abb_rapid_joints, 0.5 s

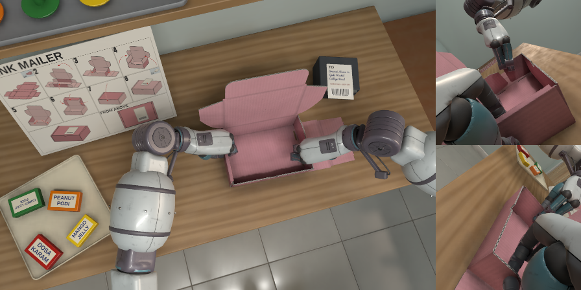R joints 95 44 -63 97 84 -63 -43, 791 -110 49, 26 -4 -96, 11 99 -1, 0, tips 24 46 133, 28 65 135, 9 54 83. L joints 97 31 -57 62 114 -80 -75, 857 115 46, -1 -29 -96, 11 95 -29, 0, tips 23 -44 153, 25 -71 154, 9 -56 77. Torso joints 384. Camera 619 225 1007, 26 -10 -96, -29 -96 2
T_ROB_R: MoveAbsJ [95.3,43.5,-63.0,97.0,84.2,-62.8,-43.0], vmax, fine, tool0;
T_ROB_R: g_MoveTo 0.0;
T_ROB_R: Set_thumb [24.2,46.5,132.8];
T_ROB_R: Set_index [27.8,65.0,135.1];
T_ROB_R: Set_middle [8.8,54.4,82.9];
T_ROB_L: MoveAbsJ [97.0,31.2,-57.4,62.2,114.2,-79.6,-75.0], vmax, fine, tool0;
T_ROB_L: g_MoveTo 0.0;
T_ROB_L: Set_thumb [23.3,-43.9,152.8];
T_ROB_L: Set_index [25.5,-71.0,154.4];
T_ROB_L: Set_middle [8.6,-56.3,77.4];
Set_torso [383.5];

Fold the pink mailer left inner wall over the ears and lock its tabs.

T_ROB_R: MoveAbsJ [95.7,42.3,-62.9,94.2,86.8,-65.0,-43.8], vmax, fine, tool0;
T_ROB_R: Set_thumb [26.2,59.5,126.4];
T_ROB_R: Set_index [30.8,53.2,127.3];
T_ROB_R: Set_middle [8.8,55.4,79.4];
T_ROB_L: MoveAbsJ [96.9,30.8,-57.5,61.3,114.3,-80.1,-75.2], vmax, fine, tool0;
T_ROB_L: Set_thumb [26.4,-65.0,144.8];
T_ROB_L: Set_index [27.5,-51.5,146.3];
T_ROB_L: Set_middle [8.7,-55.8,79.0];
